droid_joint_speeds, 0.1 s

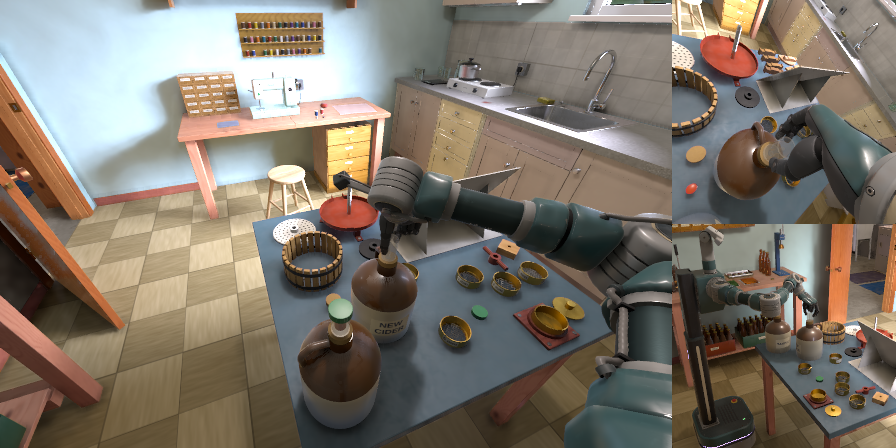R joints 89 67 -84 113 -125 96 -86, 532 -321 272, 2 3 -100, 64 -77 -1, 31, tips 17 20 125, 25 64 125, 7 68 124, -10 43 55, -22 42 50. Torso joints 701. Base. Camera 135 -37 677, 75 -29 -60, -37 -93 0

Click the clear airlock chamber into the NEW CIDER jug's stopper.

[0.20, -0.14, 0.14, -0.09, 0.18, 0.32, -0.03, 0.47, -0.011, -0.044, 0.000, 0.001, 0.080, 0.001, 0.000, 0.047, 0.000, 0.000, 0.000, 0.000, -0.010, 0.010, 0.000, -0.001, 0.000, 0.000, 0.00]
